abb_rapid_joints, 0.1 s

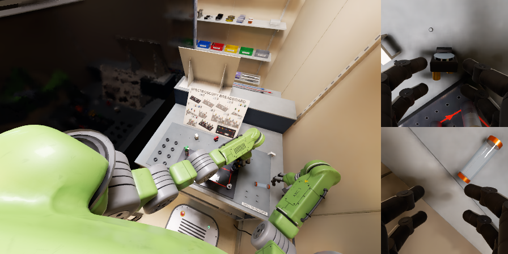R joints 25 -10 37 84 122 145 47, 425 -357 86, 0 0 -100, 64 77 0, 47, tips 18 -31 147, 18 32 147, -18 31 147, -18 -31 147. L joints -36 26 33 28 146 106 -129, 520 -122 51, 0 0 -100, -66 -75 0, 41, tips 18 29 146, 18 -29 147, -18 -29 146, -18 29 146. Torso joints 834. Base. Camera 102 27 813, 56 24 -79, 39 -92 0
T_ROB_R: MoveAbsJ [24.8,-9.7,36.9,84.2,122.5,144.9,47.5], vmax, fine, tool0;
T_ROB_R: g_MoveTo 46.9;
T_ROB_R: Set_thumb [18.4,-31.1,146.6];
T_ROB_R: Set_index [18.4,31.8,146.9];
T_ROB_R: Set_middle [-18.4,31.4,146.6];
T_ROB_R: Set_ring [-18.4,-31.5,146.6];
T_ROB_L: MoveAbsJ [-36.1,26.3,32.7,28.5,146.4,105.6,-128.8], vmax, fine, tool0;
T_ROB_L: g_MoveTo 41.2;
T_ROB_L: Set_thumb [18.1,28.6,146.3];
T_ROB_L: Set_index [18.4,-28.5,146.6];
T_ROB_L: Set_middle [-18.4,-28.7,146.1];
T_ROB_L: Set_ring [-18.4,29.1,146.2];
Set_torso [834.0];
Set_base [0.0,0.0,0.0];

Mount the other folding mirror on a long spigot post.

T_ROB_R: g_MoveTo 46.7;
T_ROB_R: Set_thumb [18.4,-30.8,146.5];
T_ROB_R: Set_index [18.4,32.5,146.8];
T_ROB_R: Set_middle [-18.4,31.6,146.5];
T_ROB_R: Set_ring [-18.4,-31.6,146.5];
T_ROB_L: MoveAbsJ [-36.0,26.2,32.8,28.5,146.4,105.6,-128.9], vmax, fine, tool0;
T_ROB_L: g_MoveTo 13.9;
T_ROB_L: Set_thumb [18.1,17.4,146.3];
T_ROB_L: Set_index [18.4,-16.9,146.6];
T_ROB_L: Set_middle [-18.4,-17.5,146.1];
T_ROB_L: Set_ring [-18.4,17.8,146.2];
